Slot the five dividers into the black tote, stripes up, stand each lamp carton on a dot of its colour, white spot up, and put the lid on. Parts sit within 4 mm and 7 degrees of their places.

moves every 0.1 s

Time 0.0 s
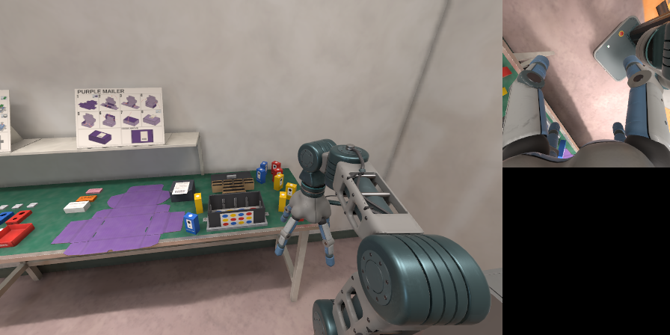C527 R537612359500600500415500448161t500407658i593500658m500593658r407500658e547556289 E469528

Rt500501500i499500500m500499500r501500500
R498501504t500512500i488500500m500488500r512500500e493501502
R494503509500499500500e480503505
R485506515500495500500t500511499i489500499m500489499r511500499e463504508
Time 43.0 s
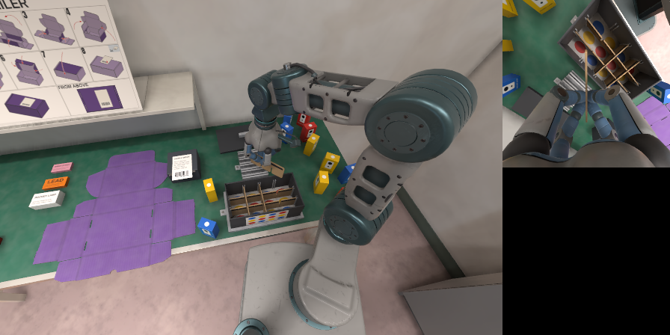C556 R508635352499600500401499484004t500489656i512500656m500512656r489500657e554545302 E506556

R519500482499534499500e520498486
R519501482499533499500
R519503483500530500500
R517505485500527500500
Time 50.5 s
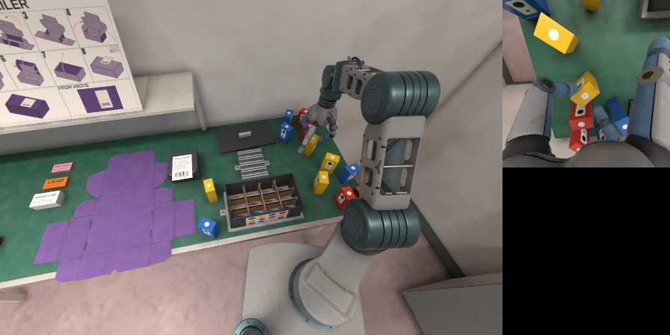C556 R564656398500600500420500561043t500469656i623500639m500531655r378500640e567560333 E506556

R501521501t500509501m500493502
R501519501t500510501m500490501
R500511500t500505500m500495500
Rt500502498m500496498
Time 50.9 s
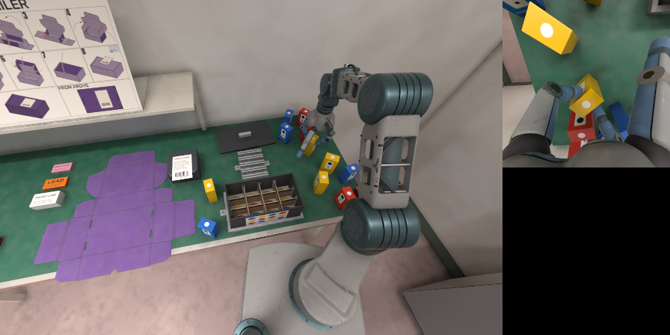C556 R564663399500600500421500561030t500477659i624500639m500525659r376500638e567563335 E506556

R500502500t500506496i498500502m500489495r502500502
Rt500511494i494500505m500483491r506500505
Rt500512494i493500506m500482491r507500506
R500500500i493500506r507500506
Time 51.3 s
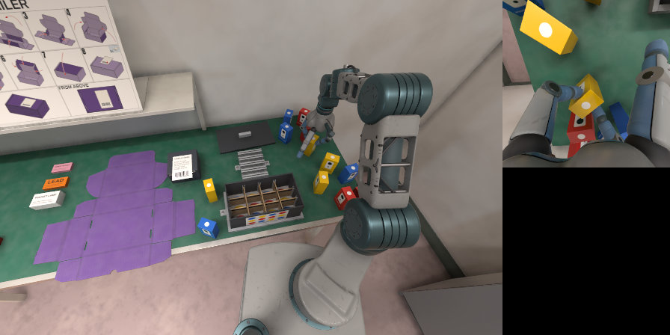C556 R564663399500600500420500561027t500478657i619500643m500524657r381500642e567563336 E506556

R500496500i493500505r507500505
R500490500t500511495i493500505r507500505
R499482499i493500505r507500505e501495492
R498474497500502500500i493500505r507500505e501492488
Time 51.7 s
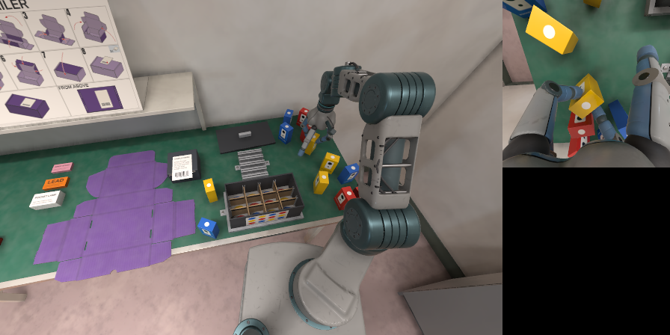C556 R564659398500600500420500561027t500478656i611500649m500524657r389500649e568562334 E506556

R495466490500506500500i493500504r507500504e500487481
R490461482500509500500i497500502r504500502
R484462471500513500500
R478465461499516500500i498500501r504500502
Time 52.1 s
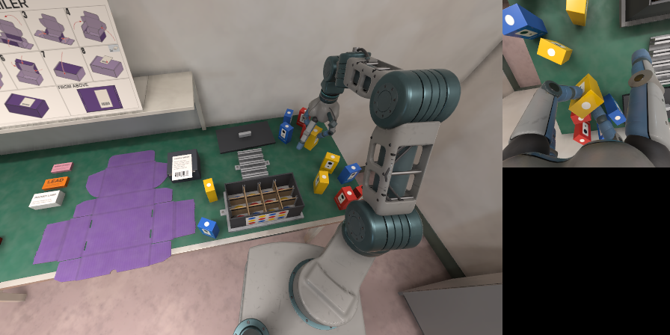C556 R560644391500600501429499570027t500478656i606500652m500524657r395500652e567554323 E506556

R475472454499518500500i499500500r505500503
R473479450499519500500
R471486448499519500500i498500501r503500501
R470490447499518500500i496500502r501500500
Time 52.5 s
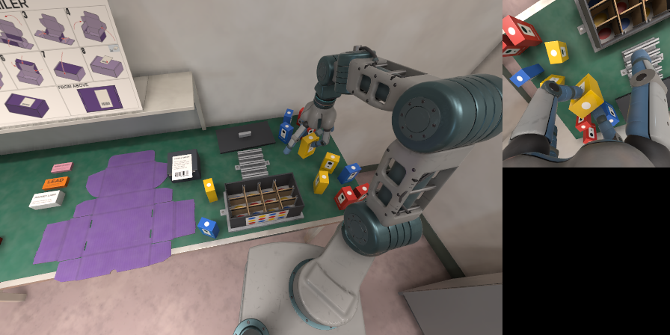C556 R549634371500600501451499587027t500478656i604500653m500524657r400500655e566546304 E506556

R470494446499517501500
R471496447499517501500i497500502r502500501
R474498451498515501500i497500501
R476500457498511500500
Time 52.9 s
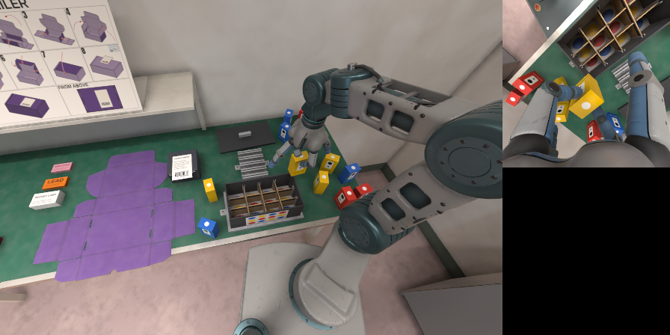C556 R537632349500600501473499596027t500478656i600500655m500524657r402500656e570544288 E506556

R480502465499507500500
R485504472499504501500i499500501
R490505481
R494505489
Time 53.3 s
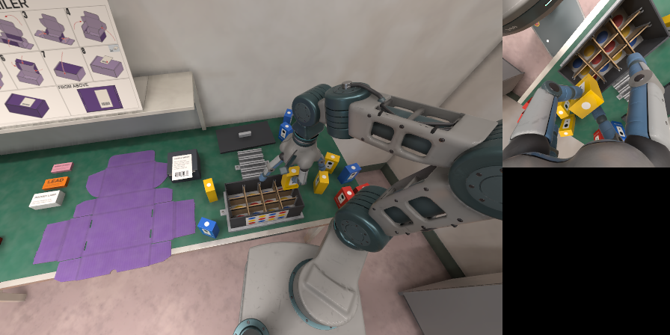C556 R530633337500600501480499598027t500478656i598500656m500524657r403500656e573545283 E506556

R497503496499500500500
Ri501500499m500482491
hold
hold
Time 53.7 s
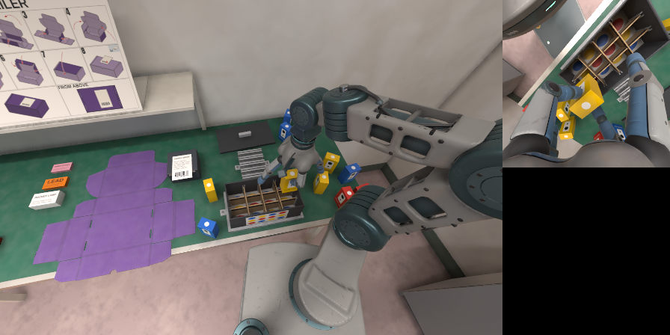C556 R530634336500600500480500598027t500478656i598500656m500524657r403500656e573545283 E506556

R503504503496500503500i499500500
R506509507492500505500
R506517509489500505500
R503523508488500505500
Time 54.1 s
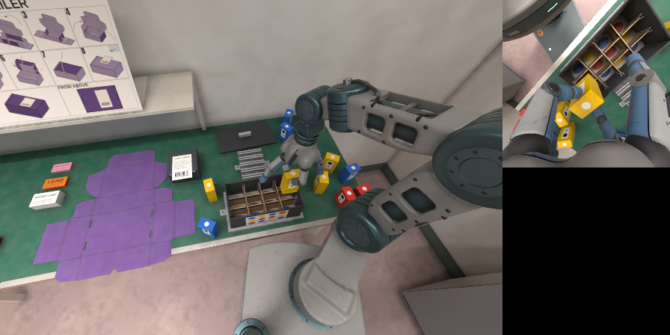C556 R531638338495599490480509598027t500478656i597500656m500524657r403500656e569544288 E506556

R501523505492500503500
R501518502
R502510502
R502505503
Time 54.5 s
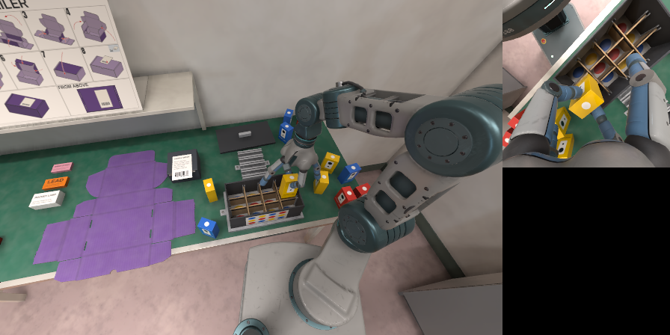C556 R532646339493598483480515597027t500478656i597500656m500524657r403500656e565545296 E506556

R500506500504500499500
R498510494508500497500
R495515489511500496500e507499488
R495519489512500496500e507499492
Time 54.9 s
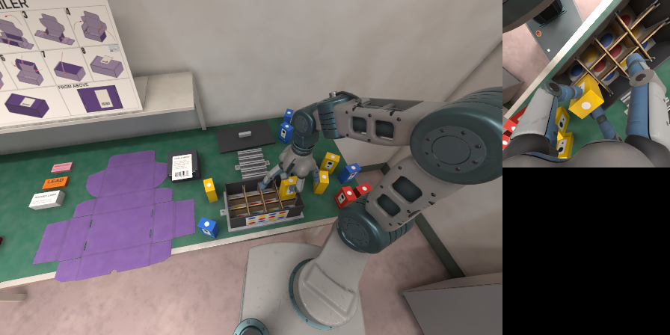C556 R531651338496600492480507598027t500478656i597500656m500524657r403500656e567544294 E506556

R498523491510500497500e500500499
R498524495506500498500e494502506
R498520498
R500512499
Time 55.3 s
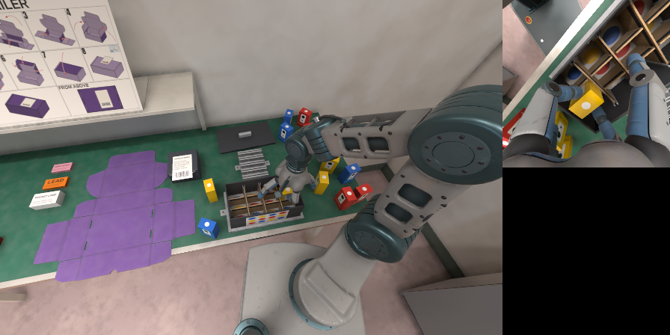C556 R530661335500600502480498598027t500478656i597500656m500524657r403500656e565545295 E507556

R500505500
hold
hold
Rt500508497m500486494
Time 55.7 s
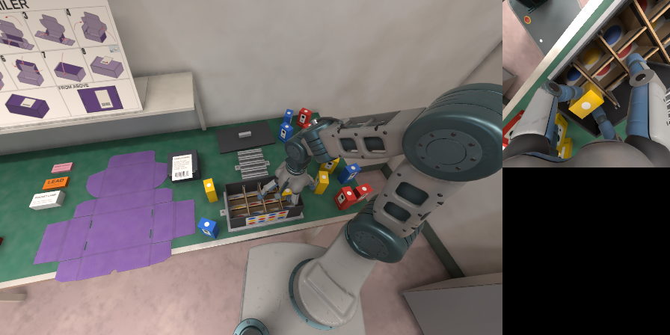C556 R530662335499600502480498598027t500478656i597500656m500524657r403500656e564545296 E506556

R500499500t500503499m500495498
R500498500t500499500m500501500
R500496500t500497500m500503500
R500490500t500495500m500505500
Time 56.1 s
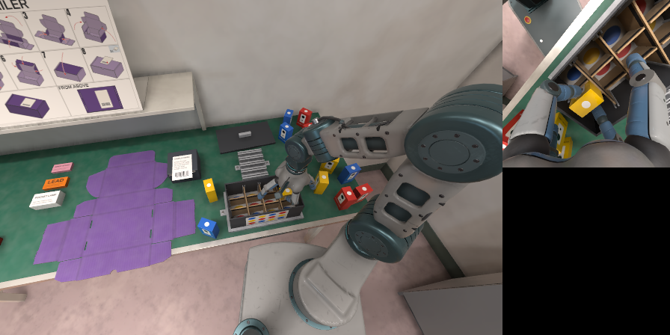C556 R530661335499600502480498598032t500475657i597500656m500526658r403500656e565545296 E506556

R500482500t500486500i512500493m500513500r487500493
R500466500t500488500i515500492m500511500r483500490
R503454500i519500488m500507500r484500490
R517454500i515500489r487500490
